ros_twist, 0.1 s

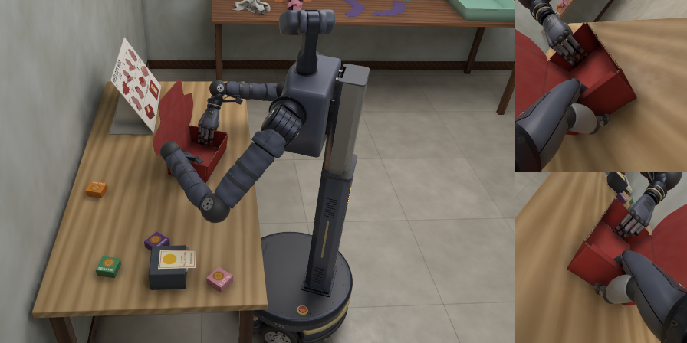R 444 -126 804, 2 7 -100, -3 100 7, 5, tips 16 46 122, 21 65 125, 3 66 125, -13 65 122, -27 88 110. L 445 122 799, 0 -3 -100, 0 100 -3, 5, tips 16 -41 124, 20 -60 125, 4 -61 124, -13 -63 121, -28 -61 109. Base. Camera -214 1536 2069, 20 -75 -62, -96 -29 4

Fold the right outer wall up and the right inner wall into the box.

right_twist: {linear: {x: 0.000, y: 0.000, z: 0.000}, angular: {x: 0.00, y: 0.00, z: 0.00}}
right_gripper: {position: 0.000}
right_thumb: {thumb_x: 0.000, thumb_y: 0.000, thumb_z: 0.000}
right_index: {index_x: 0.000, index_y: 0.000, index_z: 0.000}
right_middle: {middle_x: 0.000, middle_y: 0.000, middle_z: 0.000}
right_ring: {ring_x: 0.000, ring_y: 0.000, ring_z: 0.000}
right_little: {little_x: 0.000, little_y: 0.000, little_z: 0.000}
left_twist: {linear: {x: 0.002, y: 0.003, z: -0.007}, angular: {x: 0.00, y: 0.00, z: 0.00}}
left_gripper: {position: 0.000}
left_thumb: {thumb_x: 0.000, thumb_y: 0.000, thumb_z: 0.000}
left_index: {index_x: 0.000, index_y: 0.000, index_z: 0.000}
left_middle: {middle_x: 0.000, middle_y: 0.000, middle_z: 0.000}
left_ring: {ring_x: 0.000, ring_y: 0.000, ring_z: 0.000}
left_little: {little_x: 0.000, little_y: 0.000, little_z: 0.000}
cmd_vel: {linear: {x: 0.000, y: 0.000}, angular: {z: 0.00}}
